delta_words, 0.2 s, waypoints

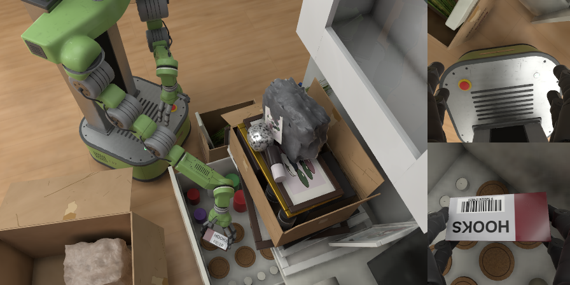R -3 1595 463, -10 86 -51, -87 17 45, 106, tips 18 -63 147, 18 59 147, -18 61 147, -18 -60 147. L -186 1342 942, 1 100 -4, -57 -3 -82, 126, tips 18 74 147, 18 -74 147, -18 -74 147, -18 74 147. Camera 1806, -1 86 50, 100 1 0

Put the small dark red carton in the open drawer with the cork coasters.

R right 1 down 25 close 15t500509502i500485502m500484502r500515502 L down 26 away 1 tipaway 0
